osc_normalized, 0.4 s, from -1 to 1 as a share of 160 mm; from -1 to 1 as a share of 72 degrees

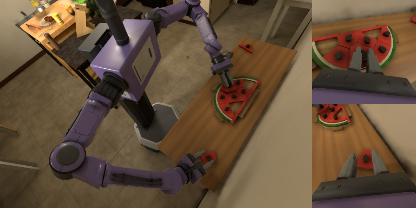R 518 -308 64, 44 69 -57, 84 -54 0, 40. L 532 108 59, 59 -59 -55, -71 -70 0, 17. Base. Camera 508 -454 773, -37 39 -84, 90 39 -21

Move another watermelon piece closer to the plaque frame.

[0.040, 0.067, -0.152, 0.000, 0.000, -0.007, 0.15, 0.000, -0.001, -0.042, -0.001, 0.005, -0.004, 1.00, 0.000, 0.000, 0.000]
